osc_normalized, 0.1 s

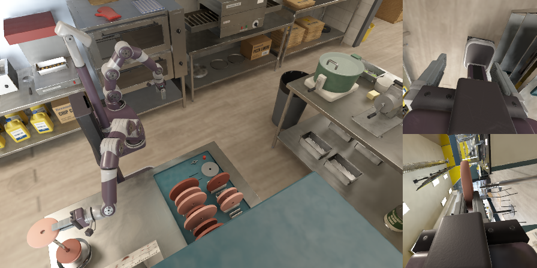R -412 -583 361, -99 11 0, 0 1 -100, 16. L 396 186 229, 0 0 -100, 0 -100 0, 94. Base. Camera -65 -1229 1398, 33 58 -75, 87 -50 0

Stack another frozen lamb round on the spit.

[0.004, -0.005, -0.057, 0.000, 0.000, 0.000, 1.00, 0.000, 0.000, 0.000, 0.000, 0.000, 0.000, -1.00, 0.000, 0.000, 0.000]
